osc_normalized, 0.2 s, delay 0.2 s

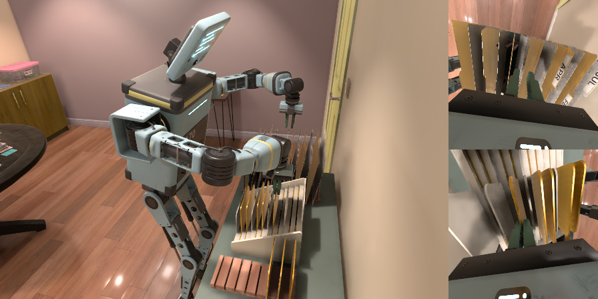R 470 -57 951, 0 0 -100, -99 -10 0, 4. L 436 373 1044, -4 0 -100, 100 9 -4, 17. Base. Camera 647 -994 1686, -34 80 -49, 93 36 -5

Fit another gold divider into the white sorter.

[0.004, 0.001, 0.012, 0.000, 0.000, 0.000, 0.65, 0.000, 0.000, 0.000, 0.000, 0.000, 0.000, 0.70, 0.000, 0.000, 0.000]
